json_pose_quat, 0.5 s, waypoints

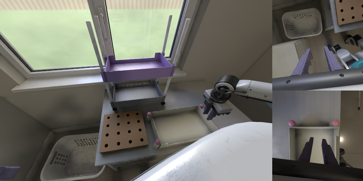R 224 -549 884, -9 -23 -97, -91 41 -2, 28. L 312 279 1052, 8 -3 -100, -34 -94 0, 44. Base. Head -25 44. Camera 145 -35 1373, 65 -31 -69, -42 -91 0
{"right": {"position": [0.224, -0.549, 0.884], "rotation": [0.100, 0.539, -0.833, 0.075], "gripper": 0.028}, "left": {"position": [0.312, 0.279, 1.052], "rotation": [0.007, 0.984, -0.174, 0.044], "gripper": 0.044}, "base": [0.000, 0.000, 0.000], "head": [-0.438, 0.767]}

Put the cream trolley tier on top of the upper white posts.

{"right": {"position": [0.363, -0.475, 0.855], "rotation": [0.236, 0.578, -0.760, 0.181]}}
